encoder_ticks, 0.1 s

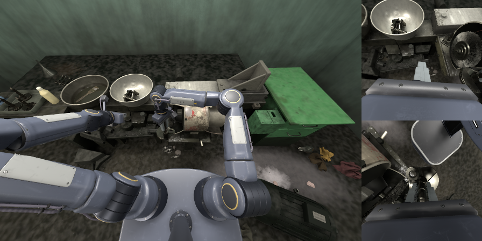R joints -4 79 65 80 113 -91 -157, 410 95 235, -20 -3 -98, -81 57 15, 23. L joints 64 11 41 127 33 4 104, 452 325 296, 66 -12 -74, -18 -98 1, 0. Torso joints 412. Base. Head 0 56. Camera 44 2 848, 56 0 -83, 0 -100 0
2008,2942,2786,2959,3339,1009,261,23,2771,2174,2515,3490,2426,2093,3233,0,412,0,0,2048,2049,2685

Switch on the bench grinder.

2008,2940,2789,2957,3343,1006,259,0,2772,2174,2516,3490,2426,2092,3232,0,412,0,0,2048,2049,2684
